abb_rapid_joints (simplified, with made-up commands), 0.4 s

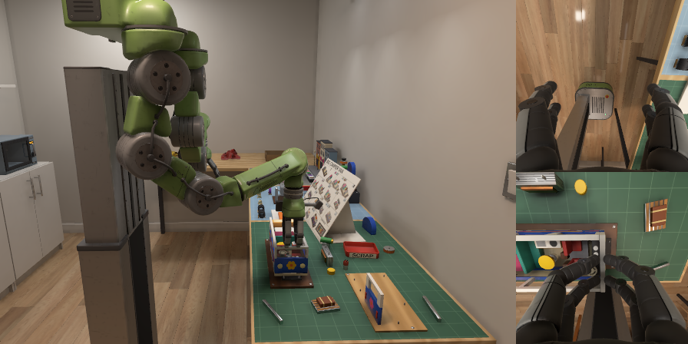R joints -32 -15 53 67 133 131 -107, 413 10 940, 0 0 -100, 2 -100 0, 4, tips 18 -10 146, 18 10 147, -18 10 147, -18 -10 147. L joints 92 -22 57 81 69 -159 158, 68 549 1005, 0 -1 -100, 100 1 0, 126, tips 18 74 147, 18 -74 147, -18 -74 147, -18 74 147. Torso joints 841. Base. Camera 273 -978 1407, 3 97 -24, 100 -3 0
T_ROB_R: MoveAbsJ [-31.7,-15.3,52.5,66.8,132.7,130.7,-106.7], v10, fine, tool0;
T_ROB_R: g_MoveTo 4.1;
T_ROB_R: Set_thumb [18.2,-10.1,146.4];
T_ROB_R: Set_index [18.4,10.0,146.9];
T_ROB_R: Set_middle [-18.4,10.4,146.9];
T_ROB_R: Set_ring [-18.4,-10.3,146.7];
T_ROB_L: MoveAbsJ [92.2,-22.2,57.1,81.4,69.5,-158.6,158.0], v10, fine, tool0;
T_ROB_L: g_MoveTo 126.1;
T_ROB_L: Set_thumb [18.4,74.0,146.6];
T_ROB_L: Set_index [18.4,-74.1,146.5];
T_ROB_L: Set_middle [-18.4,-74.1,146.5];
T_ROB_L: Set_ring [-18.4,74.1,146.5];
Set_torso [840.9];
Set_base [0.0,0.0,0.0];

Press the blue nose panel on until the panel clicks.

T_ROB_R: MoveAbsJ [-31.8,-15.0,51.6,66.8,133.3,129.7,-105.9], v10, fine, tool0;
T_ROB_R: g_MoveTo 0.0;
T_ROB_R: Set_thumb [18.2,1.8,142.7];
T_ROB_R: Set_index [18.4,-7.0,140.2];
T_ROB_R: Set_middle [-18.4,-6.9,140.1];
T_ROB_R: Set_ring [-18.4,6.3,140.9];
T_ROB_L: MoveAbsJ [92.1,-22.1,57.0,81.4,69.4,-158.6,158.0], v10, fine, tool0;
